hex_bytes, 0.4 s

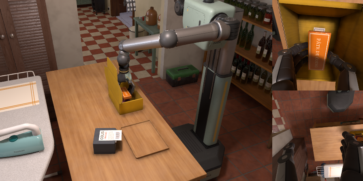R -57 526 1963, 0 100 0, 37 0 -93, 126, tips 0 -75 145, 23 74 147, 0 74 147, -23 74 147. L -70 910 1389, 1 100 1, -93 1 -37, 47, tips 0 33 145, 23 -32 147, 0 -32 147, -23 -32 147. Base. Camera 998, 0 54 84, 100 0 0

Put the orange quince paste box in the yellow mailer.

7FF7FB8028008008000008008008008008008008008008008008008007F67FE93D800800800BE1800800800800800800800800800800800800800800800
